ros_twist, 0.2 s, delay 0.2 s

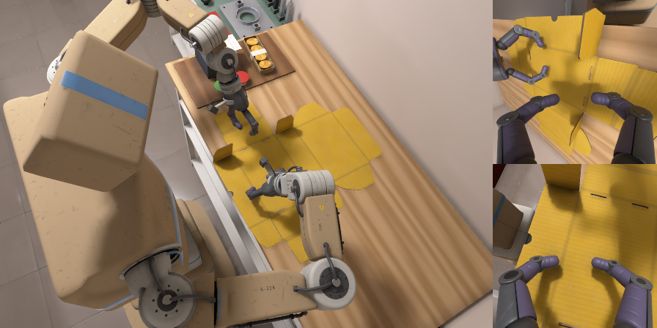R 373 -62 20, -10 49 -87, 98 21 0, 47, tips 0 -31 133, 0 32 133. L 401 80 88, 9 -52 -85, -16 84 -53, 45, tips 0 31 131, 0 -30 131. Base. Camera 103 -357 936, 26 36 -90, 88 -48 6

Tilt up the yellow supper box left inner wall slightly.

right_twist: {linear: {x: 0.100, y: 0.003, z: -0.037}, angular: {x: 0.00, y: 0.00, z: 0.00}}
right_gripper: {position: 0.044}
right_thumb: {thumb_x: 0.000, thumb_y: 0.000, thumb_z: 0.000}
right_index: {index_x: 0.000, index_y: 0.000, index_z: 0.000}
left_twist: {linear: {x: 0.076, y: 0.227, z: -0.118}, angular: {x: 0.64, y: 0.14, z: 0.10}}
left_gripper: {position: 0.044}
left_thumb: {thumb_x: 0.000, thumb_y: 0.000, thumb_z: 0.000}
left_index: {index_x: 0.000, index_y: 0.000, index_z: 0.000}
cmd_vel: {linear: {x: 0.000, y: 0.000}, angular: {z: 0.00}}
